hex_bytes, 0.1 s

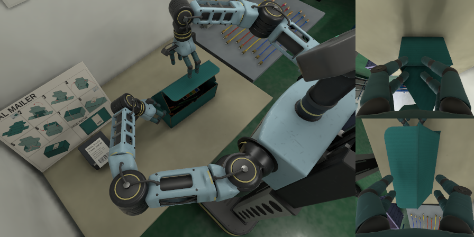R 22 630 576, 7 99 -8, -63 10 77, 83, tips 19 -50 131, 19 49 131, -19 50 131, -19 -49 131. L -90 788 459, 44 82 36, -63 0 78, 24, tips 19 20 131, 19 -20 131, -19 -20 131, -19 20 131. Base. Camera 1722, -1 88 48, 100 1 0

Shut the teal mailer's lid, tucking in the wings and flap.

8067FD8168008008004088008008008008008008008008008008008008017FB80C800800800C70800800800800800800800800800800800800800800800
